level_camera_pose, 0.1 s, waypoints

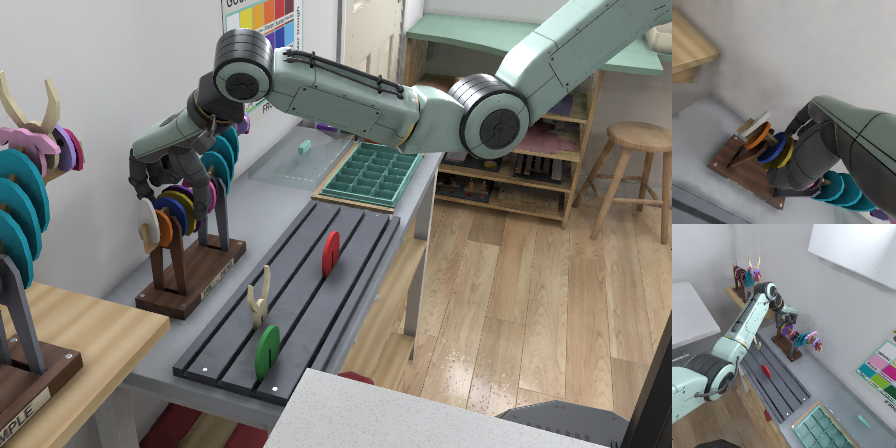R -225 443 814, 2 99 15, -95 -3 32, 40, tips 20 16 149, 19 95 150, 8 54 76, -13 51 68. Base. Camera 580, 2 50 87, 100 -3 0
R444611454502599515405497532040t500500500i500500500m500500500r500500500 B500500500

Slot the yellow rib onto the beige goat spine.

R444610454502599514405498532025t500501500i500499500m500499501r500500501 B501500500
